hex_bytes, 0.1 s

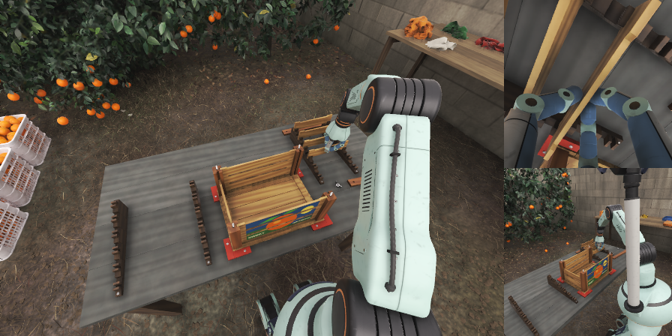R 350 646 622, -2 100 6, 32 7 -95, 8, tips 0 -16 147, 8 5 147, -9 6 147. Base. Head -18 52. Camera 721, 0 79 62, 100 0 0

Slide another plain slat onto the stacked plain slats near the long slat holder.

800800800800800800FFF80080080080080080080D7F8801800800800800800
